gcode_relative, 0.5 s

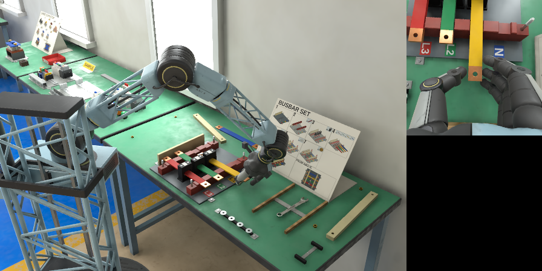R 288 -612 48, 32 46 -83, 81 -58 0, 33, tips 0 -29 176, 30 27 178, 0 28 178, -30 26 178. Base. Camera -1123 -823 1066, 84 23 -49, 24 -97 -4

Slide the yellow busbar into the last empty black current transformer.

G91 G1 X-0.9 Y-1.4 Z0.5 A0.0 B0.0 C0.0 S24.8
M100 (thumb) 0.0 4.6 0.1
M100 (index) 0.0 -4.3 -0.3
M100 (middle) 0.0 -4.3 -0.4
M100 (ring) 0.0 -3.9 0.0
